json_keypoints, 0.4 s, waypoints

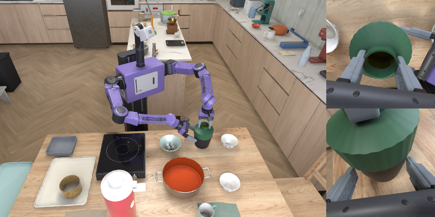R 592 112 75, 58 62 -53, 73 -68 0, 94. L 627 151 174, 2 0 -100, -67 -74 -1, 57. Base. Camera 1366 -676 1158, -65 44 -62, 55 84 1
{"right": {"points": [522.3, 37.4, 139.1, 549.8, 150.6, 75.2, 633.4, 73.1, 75.7]}, "left": {"points": [624.5, 150.4, 293.6, 600.9, 122.0, 173.1, 652.2, 179.3, 174.1]}, "base": [0.0, 0.0, 0.000]}

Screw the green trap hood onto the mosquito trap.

{"right": {"points": [521.6, 37.1, 139.7, 548.2, 149.8, 74.7, 631.8, 72.7, 74.7]}, "left": {"points": [625.4, 152.7, 288.9, 597.9, 134.4, 168.7, 655.1, 169.1, 169.0]}}
